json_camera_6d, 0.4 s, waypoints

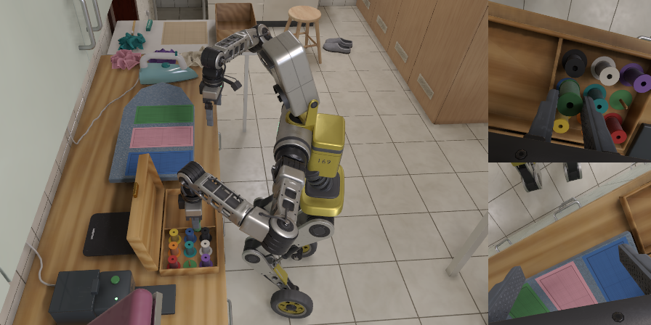R -104 -176 1411, -3 71 70, -18 69 -70, 110. L -151 181 1271, -2 70 71, 8 71 -70, 27. Base. Camera 1128, 3 -71 -70
{"right": {"position": [-0.104, -0.176, 1.411], "rotation": [0.983, 0.145, -0.112, -0.181, 0.687, -0.704], "gripper": 0.110}, "left": {"position": [-0.151, 0.181, 1.271], "rotation": [0.997, -0.038, 0.072, 0.078, 0.708, -0.701], "gripper": 0.027}, "base": [0.000, 0.000, 0.000]}

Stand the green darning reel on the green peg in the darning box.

{"right": {"position": [-0.104, -0.176, 1.411], "rotation": [0.983, 0.145, -0.111, -0.181, 0.687, -0.703], "gripper": 0.110}, "left": {"position": [-0.166, 0.253, 1.205], "rotation": [0.997, -0.038, 0.074, 0.080, 0.702, -0.707], "gripper": 0.021}, "base": [0.000, 0.000, 0.000]}
